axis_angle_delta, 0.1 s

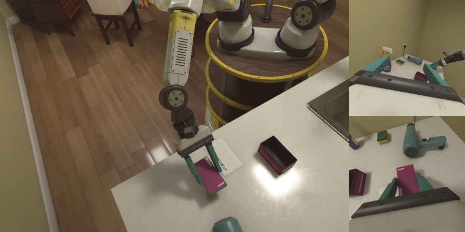R 798 -121 70, 49 50 -72, 71 -71 0, 60. L 483 317 269, 95 -30 -7, -31 -95 -4, 110. Camera 1065 -72 785, -52 -24 -82, -27 96 -11

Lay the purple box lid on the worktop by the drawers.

right position: 0.0 0.0 -0.5; rotation: -0.25 -0.18 -0.95 0.1; gripper: 5.8
left position: 0.0 0.0 0.0
